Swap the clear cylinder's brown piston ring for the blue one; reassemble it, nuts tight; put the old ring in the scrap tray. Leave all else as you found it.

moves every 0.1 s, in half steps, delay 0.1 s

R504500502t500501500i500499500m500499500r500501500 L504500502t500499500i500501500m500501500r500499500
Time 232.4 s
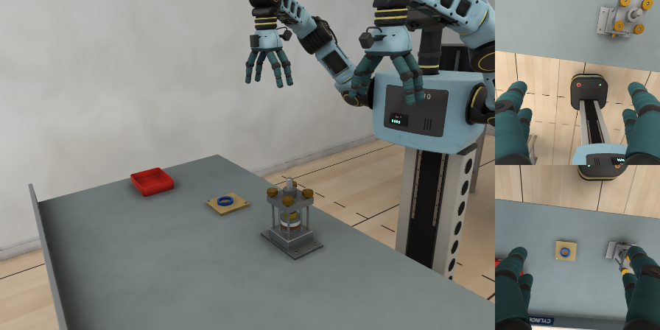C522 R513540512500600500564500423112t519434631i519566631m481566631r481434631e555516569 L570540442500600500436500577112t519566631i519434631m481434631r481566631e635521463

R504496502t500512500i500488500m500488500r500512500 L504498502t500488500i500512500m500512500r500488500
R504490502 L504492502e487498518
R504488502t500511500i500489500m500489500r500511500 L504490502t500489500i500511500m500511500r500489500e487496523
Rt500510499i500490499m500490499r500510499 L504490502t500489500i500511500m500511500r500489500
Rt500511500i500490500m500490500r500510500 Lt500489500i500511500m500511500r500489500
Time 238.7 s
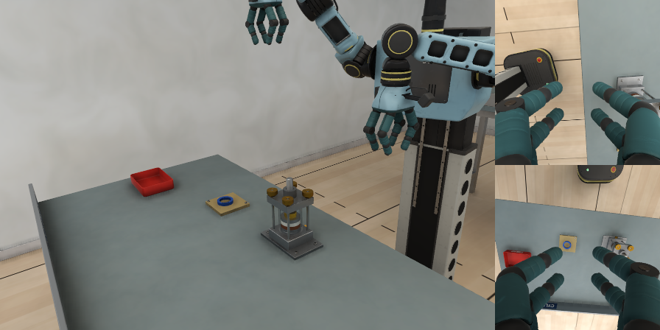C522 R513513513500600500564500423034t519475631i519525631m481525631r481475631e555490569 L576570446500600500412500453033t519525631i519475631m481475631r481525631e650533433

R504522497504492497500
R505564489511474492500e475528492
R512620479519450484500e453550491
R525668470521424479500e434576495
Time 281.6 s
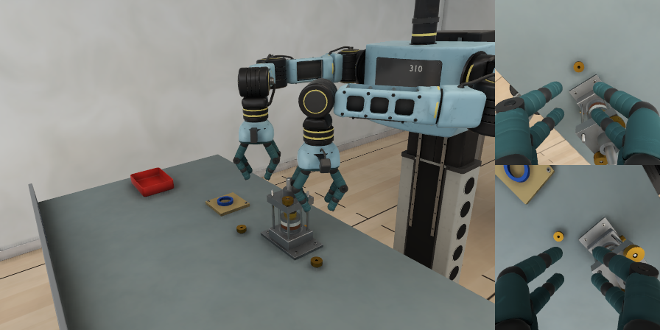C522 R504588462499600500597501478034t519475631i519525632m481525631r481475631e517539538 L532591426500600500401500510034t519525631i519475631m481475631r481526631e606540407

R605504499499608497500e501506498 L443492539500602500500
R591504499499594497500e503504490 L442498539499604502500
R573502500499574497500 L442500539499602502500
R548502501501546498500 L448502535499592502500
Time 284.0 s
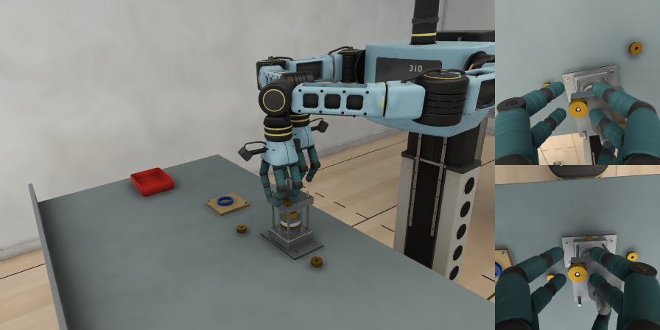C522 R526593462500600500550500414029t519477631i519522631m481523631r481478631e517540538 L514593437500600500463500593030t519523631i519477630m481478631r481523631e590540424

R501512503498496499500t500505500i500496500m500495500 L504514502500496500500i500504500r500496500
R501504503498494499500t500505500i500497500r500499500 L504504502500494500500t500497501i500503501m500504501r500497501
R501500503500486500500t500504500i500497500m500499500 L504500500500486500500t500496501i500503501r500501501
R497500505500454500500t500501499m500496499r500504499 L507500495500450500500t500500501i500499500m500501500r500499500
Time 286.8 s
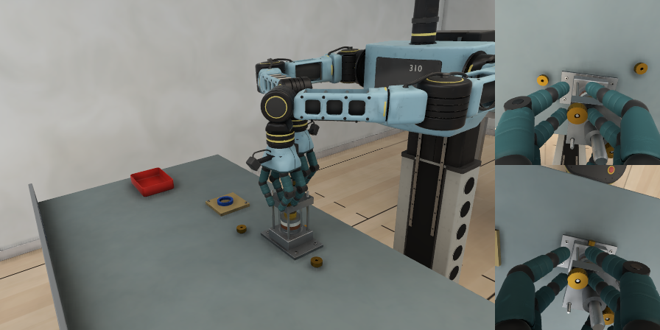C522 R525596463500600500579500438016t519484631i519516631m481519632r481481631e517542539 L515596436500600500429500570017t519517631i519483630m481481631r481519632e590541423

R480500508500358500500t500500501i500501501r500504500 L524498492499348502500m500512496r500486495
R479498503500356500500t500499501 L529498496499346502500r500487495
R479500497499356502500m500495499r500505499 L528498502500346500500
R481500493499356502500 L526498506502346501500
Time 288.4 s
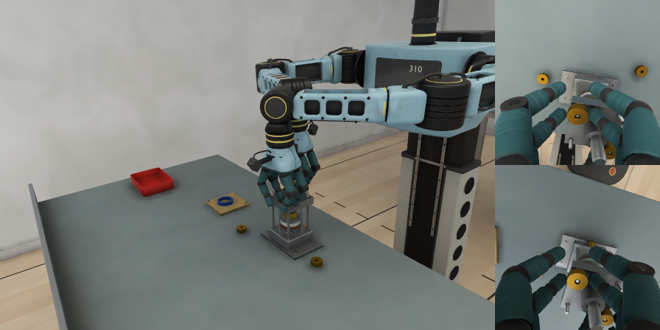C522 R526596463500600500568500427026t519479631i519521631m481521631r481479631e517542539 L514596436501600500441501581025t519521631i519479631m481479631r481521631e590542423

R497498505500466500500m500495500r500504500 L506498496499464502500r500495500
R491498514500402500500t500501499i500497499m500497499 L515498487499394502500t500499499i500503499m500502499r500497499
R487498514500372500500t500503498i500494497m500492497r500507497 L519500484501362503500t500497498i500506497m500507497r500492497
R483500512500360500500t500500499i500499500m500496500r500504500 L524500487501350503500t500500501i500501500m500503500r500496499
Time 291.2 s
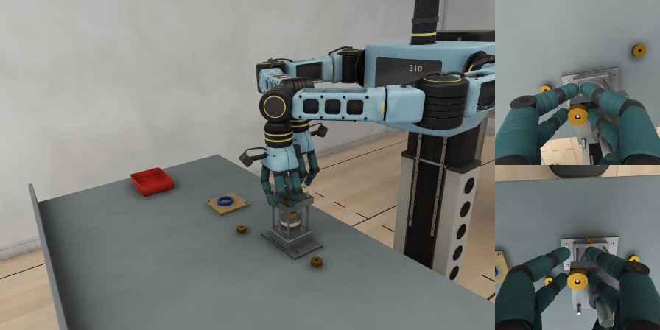C522 R526596462500600500552500415016t519484631i519516631m481518632r481481632e517542538 L514596437499600499461500592000t519510628i519494626m481483631r481518630e590541424

R496500509500436500500 L509498491500432500500
R489500513500400500500r500507498 L515498487500392500500
R485500513500378500500m500493498r500507498 L518498486500368500500t500506503i500491504m500502500r500497501
R484500510500370500500r500508498 L521498488500360500500
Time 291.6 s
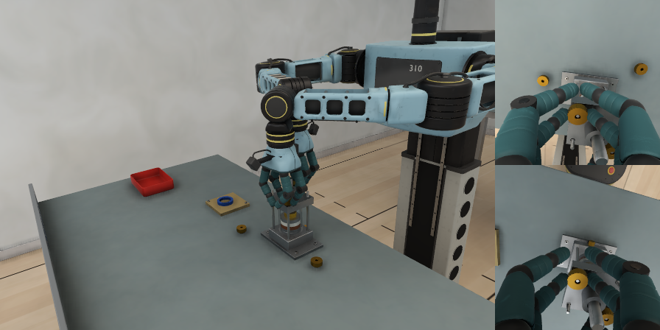C522 R525596463500600500579499439016t519484631i519516631m481518632r481482632e517542539 L515596435500600499429500570000t519510628i519493627m481483631r481518631e591541423

R481498507499368502500m500492498 L524498492500356500500r500496500
R481498502499366502500 L526500497500356500500m500504500r500495500
R480500499499366502500r500509497 L526500501502356501500i500498501r500494499
R482500496499366502500m500491497 L524500505502354501500r500494499
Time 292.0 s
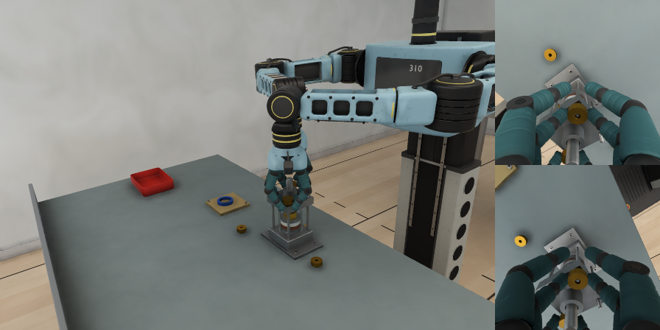C522 R522596464501600499600500509016t519484631i519516631m481518632r481482632e517542541 L518596434500600499400500497014t519516631i519485631m481482632r481519632e593541419

R483500490499366502500 L524500509500354500500m500505499r500493498
R490500493501412503500t500495500i500505500m500496497r500503497 L516500508500406500500t500505500i500494500m500500499r500499498
R502498501502496501500m500497497 L504500500500496500500m500499498r500500498
R513498506500572500500m500497497r500502498 L492500494500578500500r500500498
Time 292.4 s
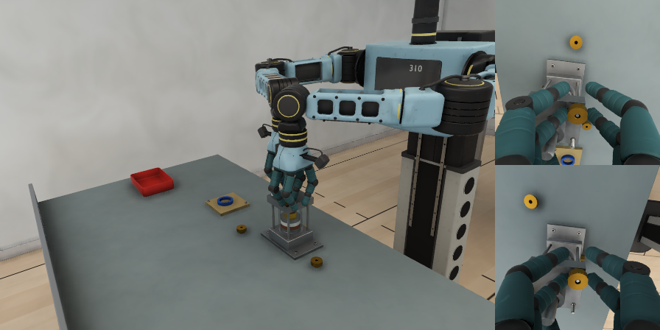C522 R519596463500600500575500566020t519482631i519518631m481519631r481482631e517542540 L521596435499600499424499435019t519518631i519482631m481481632r481519632e596542416

R520498510500618500500m500497498 L484500492499626497500m500499499
R523498507500636500500m500498498r500502499 L479498497498646499500m500499499r500500499
R525498503500642500500m500498499r500501499 L479498501500652500500
R525498499500644500500 L480498506500654500500r500500499
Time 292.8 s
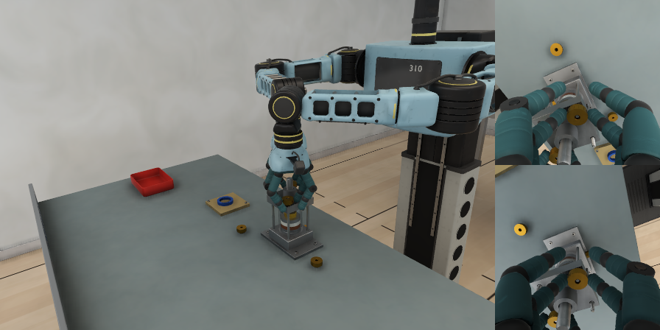C522 R522596464500600500600500510026t519479631i519521631m481519630r481481630e517542541 L518596434500600499400500496026t519521631i519479631m481480630r481520631e594542418

R525498494500644500500m500498500r500501500e503498488 L481498511500654500500m500499501r500501500
R522498491500644500500m500499500r500501500e504498487 L484498515500654500500r500501501
R519498487500644500500r500501500e505496485 L487498518500654500500
R511498490500594500500t500504501i500495500m500502501r500498501 L493498514499602502500t500495500i500505500m500504500r500502501
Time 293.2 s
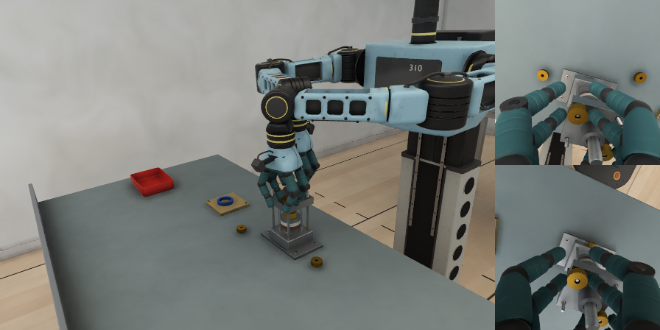C522 R525596463500600500575500434026t519479631i519521631m481519630r481480630e517542539 L515596436500600500433500574026t519521631i519479631m481479631r481521631e591541423

R502498501500508500500m500502501 L502498501499510502500m500505500
R493500510500430500500t500504500m500502501 L509498491499424502500i500505500m500505500
R489500515500382500500i500496499m500496499r500505499 L516500485499374502500t500497499i500504499m500505499r500493499
R485500513500364500500t500506497i500491497m500489497r500512497 L519500487500354500500t500495498i500508497m500509497r500487497
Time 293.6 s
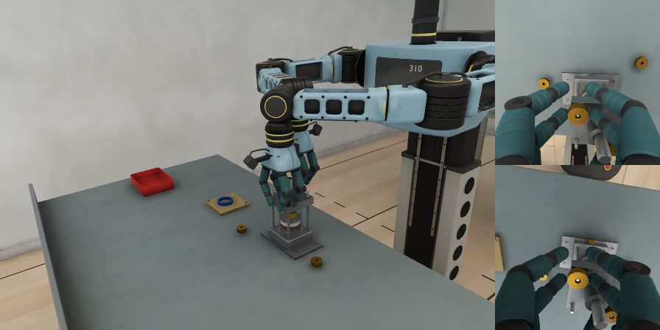C522 R525596463500600500573500431018t519483631i519517631m481521631r481479631e517542539 L514596436500600499436500577016t519516631i519483631m481482631r481522631e590541423

R482498509500358500500t500501500i500499500m500496500r500505500 L524498492502348501500t500493497i500511495m500513495r500484495
R480498506500358500500m500501500r500501500 L527498495502346501500
R479498501500358500500t500501500i500498499m500496499r500505498 L529498500500346500500t500504502i500495502m500502500r500497500
R480500495500356500500t500506498i500492497m500490497r500510496 L526498506500346500500m500502500r500496500
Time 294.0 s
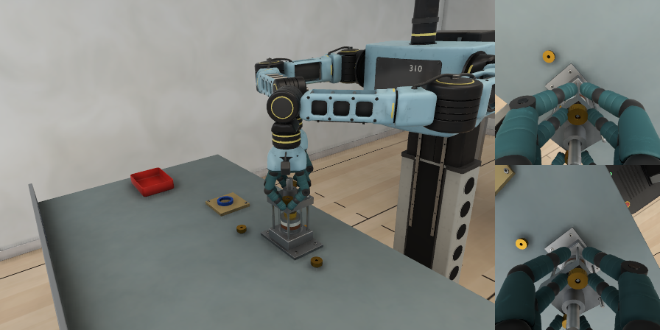C522 R522596464500600500600500504013t519485631i519514630m481520631r481481631e517542541 L518596434500600500400500502001t519510629i519493627m481482631r481519631e593542419

R482500491499356502500t500507497i500489496m500487496r500513495 L526498510500346500500m500503500
R489498495499404502500t500504498i500493497m500489496r500511496 L516500508500398500500t500507501i500491502m500498500r500500499
R501498503499492502500t500497500i500503500m500495498r500505498 L504500502500490500500t500506500m500498499r500501499
R512498508500570500500t500490502i500513503m500501500r500499500 L492500494500576500500r500501499
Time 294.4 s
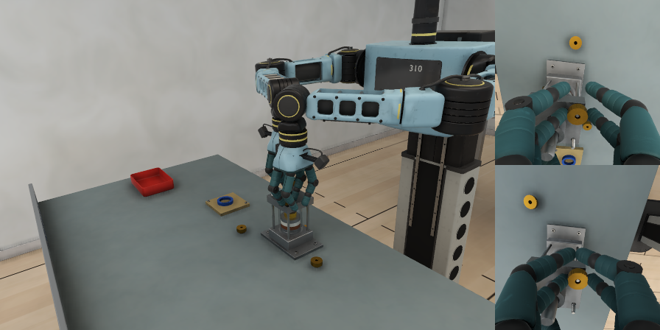C522 R519596463500600500576500566000t519491628i519505627m481518630r481482630e517542540 L521596435500600499424499436019t519518632i519483631m481481632r481520632e596542416

R520498510500618500500t500489503i500515504m500503501r500497501 L484498492500626500500m500498499
R523498507500636500500i500512503r500497501 L479498497500646500500m500499500r500501500
R525500503500642500500 L479498501498652499500
R525500499500642500500r500498500 L480498506498654499500
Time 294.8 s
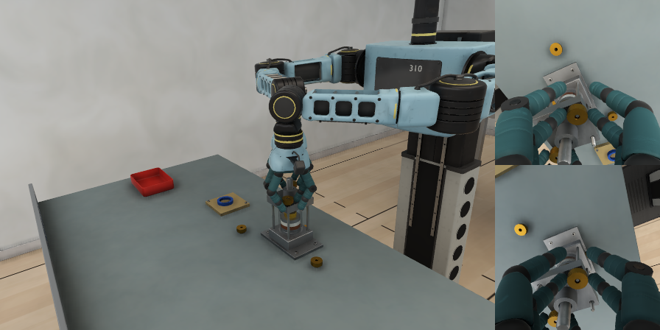C522 R522596464500600500600500509023t519480631i519519631m481521631r481479631e517542541 L518596434500600500400500496025t519521631i519480631m481479631r481521631e594542418

R523500493501642498500r500499500 L481498511498654499500
R520498490501644498500r500500499e504494487 L483498516500654500500
R518498486500644500500r500501500e506498483 L487500518500654500500
R513498491500596500500t500505500i500495500m500495500r500505500e504498487 L493500514500602500500t500495500i500505500m500505500r500495500
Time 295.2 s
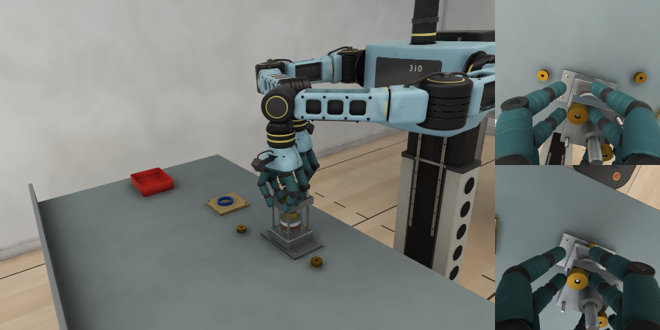C522 R525596463500600500575500434026t519479631i519521631m481521631r481478631e517542539 L515596436500600499433501574026t519521631i519479631m481479631r481521631e591541423

R504498500500508500500e501500498 L502498501499508502500
R495500511500430500500t500502500i500498500m500498500r500502500 L509498491499424502500t500497500i500502500m500503500r500498500
R487498514500382500500t500502499i500496499m500494498r500505498 L516498485499374502500t500498498i500504498m500505498r500495498
R485500513500364500500t500505498i500492497m500489496r500510496 L520498485502354501500t500495497i500508496m500510496r500490496
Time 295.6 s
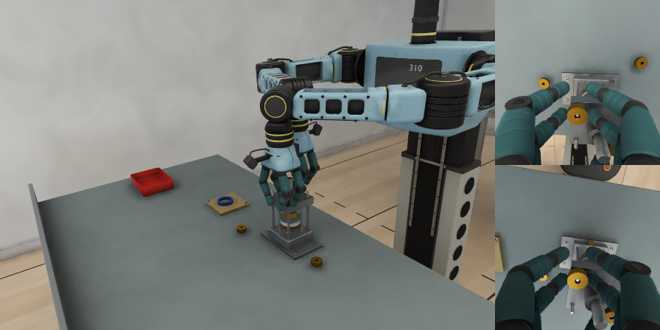C522 R526596463500600500572500431018t519483631i519517631m481519632r481481632e517542539 L514596436500600499436501577018t519517631i519483631m481481632r481519631e590541423

R482500509500358500500t500507497i500489496m500486495r500513495 L525500490502348501500t500493497i500512495m500513495r500487495
R480498506500358500500 L527498495502346501500t500495498
R479498501500356500500m500487495 L527498500500346500500i500505498
R479498497499356502500i500498499 L527498504500346500500
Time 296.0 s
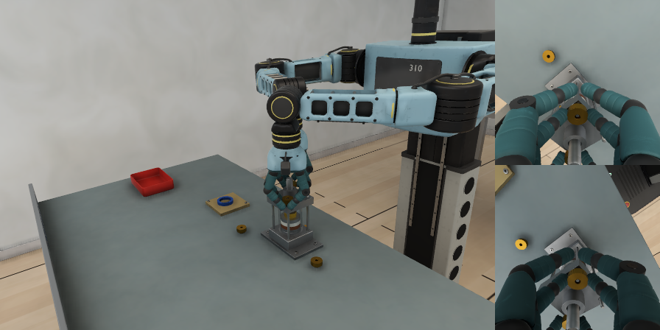C522 R522596464501600500600499504002t519489628i519508627m481518631r481482631e517542541 L518596434499600500400500502001t519511628i519493627m481482631r481518631e593541419

R482498491499356502500t500495503i500509504m500498500r500502501 L526498510500346500500
R489498495499406502500t500489503i500514504m500503500r500497501 L516498508500398500500t500501501i500499501m500510496r500489496
R500498500500492500500m500504500r500496500 L504498500500490500500t500505502i500493503m500505498r500495498
R512500508500570500500 L492498494501576498500t500509503i500487504m500499500r500501500
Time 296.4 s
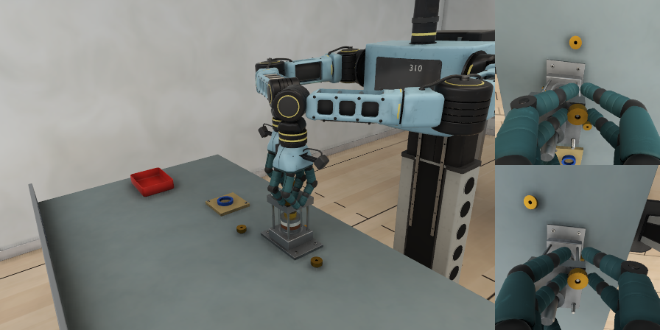C522 R519596463500600500576500565016t519483631i519515630m481520632r481480632e517542540 L521596435500600499424499436001t519511628i519494627m481482631r481518631e596542416

R520500510500618500500 L484498492501626498500t500509503i500486504m500497501r500503501
R523498507500636500500i500502500m500500499r500500499 L480498495500646500500t500506501
R525498503500640500500m500499500r500501500 L479498501500652500500m500498500r500503500
R525498499500642500500 L480498506500654500500t500501500r500501500
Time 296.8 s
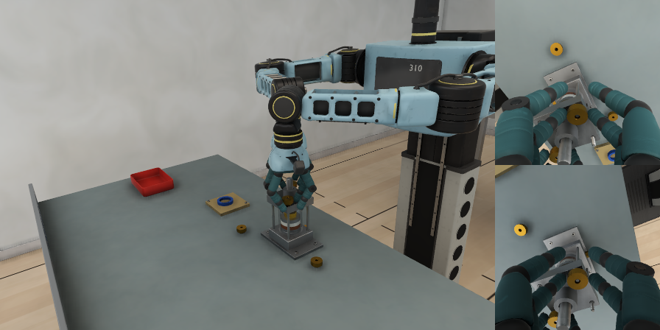C522 R522596464500600500600500509026t519479631i519520631m481522631r481478631e517542541 L518596434500600500400500496024t519520631i519480631m481479631r481521631e594542418

R523500493500644500500 L481498511500654500500
R520500490500644500500e504498487 L484500515499654502500
R518498486500644500500e505494485 L487500518499654502500
R513498491t500505500i500495500m500495500r500505500 L493498514499602502500t500495500i500505500m500505500r500495500
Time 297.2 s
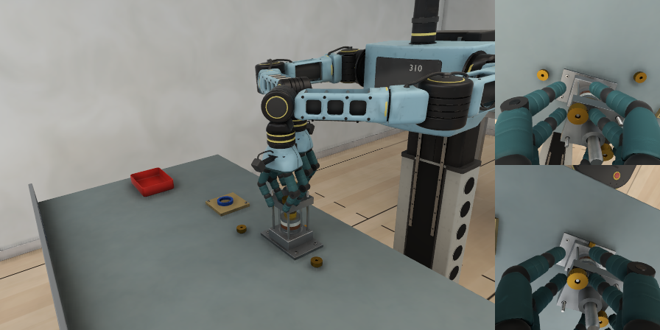C522 R525596463500600500575500434026t519479631i519521631m481521631r481479631e517543539 L515596436500600500433500574025t519521631i519479631m481479631r481522631e591541423

R504498500500512500500 L501498503499512502500
R496500509500434500500 L509498491500430500500r500495500
R489498515500390500500t500502499i500497499m500496499r500504499 L516498485500382500500t500499499i500503499m500503499r500496499
R485500513500372500500t500504497i500494497m500491496r500509496 L520498485500362500500t500497498i500507497m500507497r500491497
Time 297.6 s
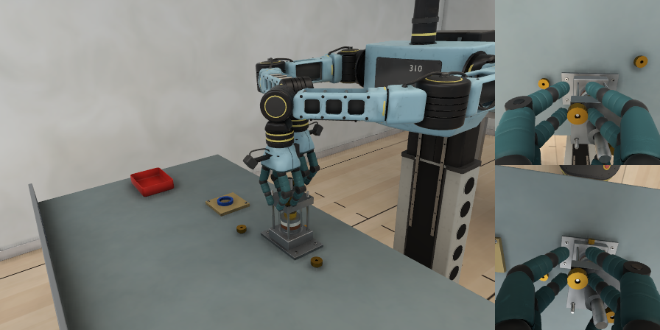C522 R526596463500600500571500430017t519483631i519517631m481519632r481481631e517542539 L514596436500600499438500578016t519516631i519484631m481481631r481519632e590541423

R482500509500366500500t500501500i500499500m500496499r500504499 L523500489499356502500t500499500i500501500m500503500r500496499
R481500507500364500500i500501501 L523500493499354502500t500500501i500499501m500503500
R481498502500364500500m500496500r500504500 L526498497500354500500m500504500r500495499
R481498498500364500500m500495499 L526498501502354501500
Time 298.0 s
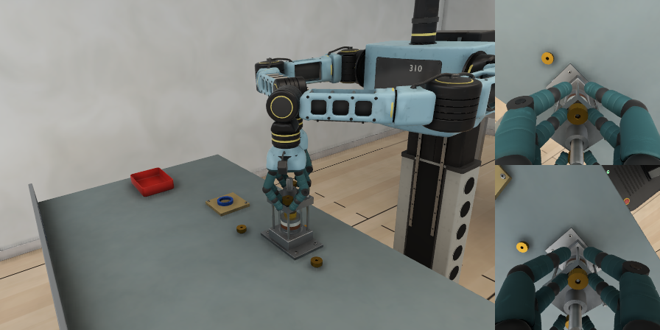C522 R522596464500600500600500497014t519485631i519515630m481519631r481482631e517542541 L518595434499600499400500509014t519516631i519485631m481481632r481519632e593541420

R481500493499366502500m500494499 L525500508502354501500i500499500m500505499r500494499
R486500493499388502500t500494500i500505500m500500499r500500499 L521500508500378500500t500505500i500494500m500499499r500499499
R493500497499428502500r500499499 L513500506500422500500r500500499
Rm500501499r500499499 Lm500498499r500500498
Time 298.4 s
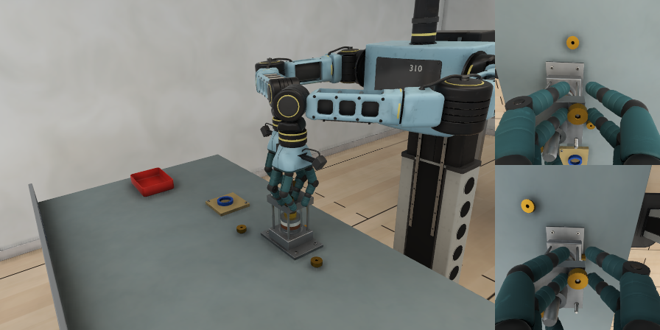C522 R519596463501600500578500562020t519482631i519518631m481519632r481481631e517542540 L521595435499600499422499438019t519518631i519482631m481481631r481519632e596542416

Rm500500499r500499499 Li500498500
R502498501m500500499 Lr500500499
Rm500500499r500499500 L504498502
hold
Lr500501500
Rm500501500
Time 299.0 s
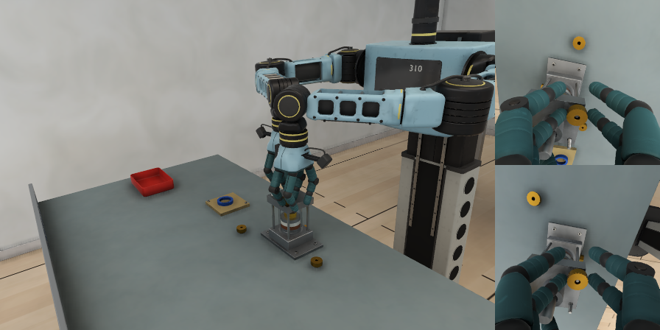C522 R519596463500600499572500569026t519479631i519521631m481521630r481479631e517542540 L521596435500600499428499431025t519521631i519479631m481479631r481521630e596542416

Rm500501501 Lr500501501
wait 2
R507500503500542500500 L495498497500546500500
R514500507500586500500 L489498495500592500500
R520500510500618500500 L483498494500626500500m500499500
R523498509500630500500 L482500496500640500500
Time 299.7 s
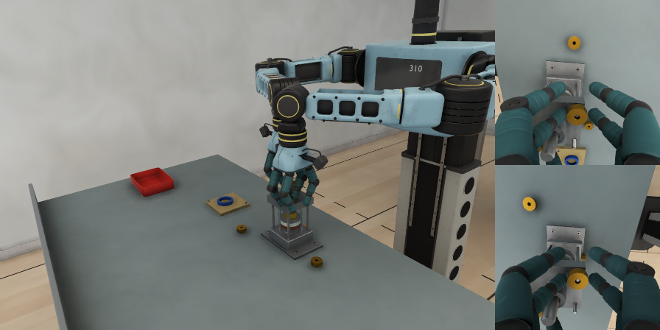C522 R520596463500600499584500555026t519479631i519521631m481522631r481479631e517542540 L520595435500600500415500447025t519521631i519479631m481479631r481521631e595542417

R522498504501634498500 L480500499498644499500
R522498500501634498500 L480498504498646499500
R522500495501634498500 L480498508500646500500
R521500492500634500500 L483498512500646500500
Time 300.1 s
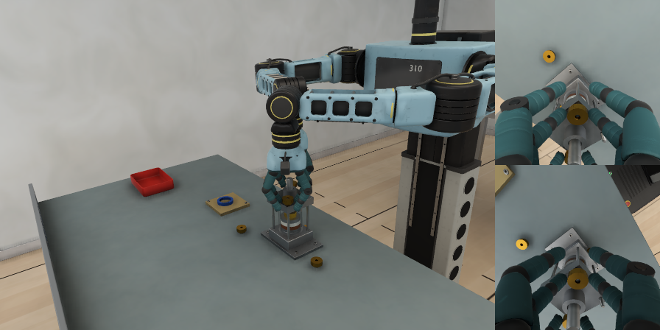C522 R523596464500600500599500483026t519479631i519521631m481522631r481479631e517542541 L517596434500600499403500523025t519521631i519479631m481479631r481521631e592541420

R519498489500636500500e504496487 L488498516500646500500
R517498488500622500500t500505500i500495500m500495500r500504500 L491498518499630502500t500495500i500505500m500504500r500494500
R509498495500548500500 L498498508499552502500
R500498504500464500500t500505500m500495500r500504500 L506498496499462502500m500504500
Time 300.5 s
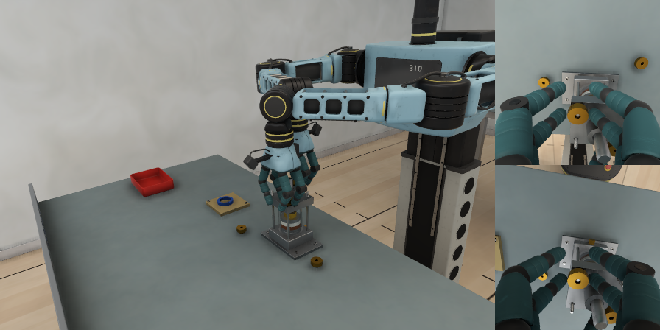C522 R526596462500600500561500421025t519479631i519520631m481521631r481479631e517542539 L514595436500600499450501587024t519520631i519480631m481479631r481521631e590541424

R489498513500400500500t500501499i500497499m500496498r500503499 L513500486500392500500t500499499i500502499m500501499r500497498
R485500513500370500500t500503498i500494497m500491496r500508497 L519500484500360500500t500497498i500506497m500506498r500492497
R481500511500360500500t500506497i500490495m500487494r500513495 L522500486502350501500t500499500i500501500m500504500r500497499
R480500506500358500500i500491496m500487495 L526498492499348502500t500500501r500496500
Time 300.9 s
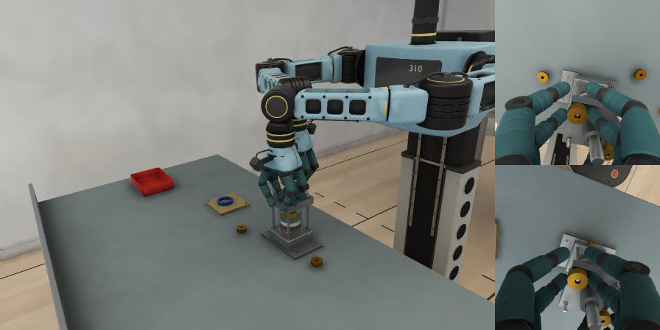C522 R525596463500600500584500446015t519484630i519515630m481519631r481481631e517542540 L515596435500600499422500562015t519516630i519485630m481481631r481519631e591541422

R479498503500356500500i500494498 L527498495499346502500m500505500
R479498499499356502500t500501500 L528500502500346500500m500505500r500495499
R481498493499356502500i500499500 L525500508502346501500i500499500m500505499r500494498
R485498490499372502500r500511496 L523500509502362501500t500505500i500494500m500500499r500499498
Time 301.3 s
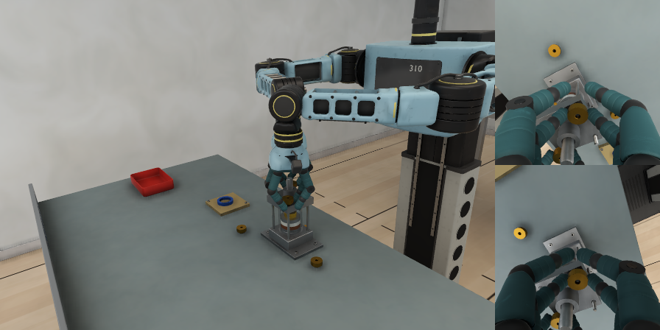C522 R521596464501600500597499524001t519489628i519507627m481518631r481482630e517542541 L519595434500600499402499481015t519516631i519485631m481482632r481519632e594542418

R495498497500446500500t500497500i500504501m500491497r500508497 L511500505500442500500
R507498503500534500500t500493502i500510503m500498499r500502499 L497500496501536498500m500499499r500500498
R516498508500600500500t500491502i500514504m500502500r500497500 L487500494499606497500i500498500
R523498509500630500500t500492503m500503501r500497501 L481498493498638499500m500499500
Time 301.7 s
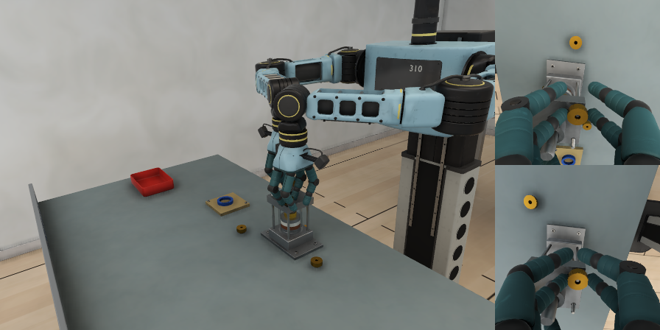C522 R520596463500600500580500560006t519487629i519509628m481518631r481482630e517542540 L521596435500600499419499441024t519520631i519480631m481481631r481520631e595542416

R523498507500640500500t500495501r500497501 L479498499500650500500r500501500
R526498501500642500500 L479498501500652500500
R524500496500642500500 L480498508500654500500
R524500492500642500500e503494488 L482498514500654500500m500499500r500501501
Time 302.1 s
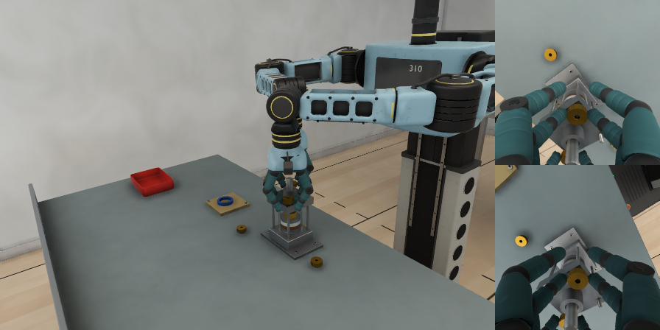C522 R523595464500600500599500489025t519479631i519520631m481521631r481479631e517542541 L517596434500600500402500518025t519521631i519479631m481480631r481520630e593541420

R519500487500644500500e505494485 L485498517500654500500
R517498488500630500500t500504500i500496500m500494499r500506499 L490498517500638500500t500495500i500505500m500505500r500501501
R509498495500554500500r500506499 L497498507499556502500t500496499i500505499m500505499r500496499
R499498506500466500500t500504500 L506498496499464502500t500493498i500510497m500511497r500490497
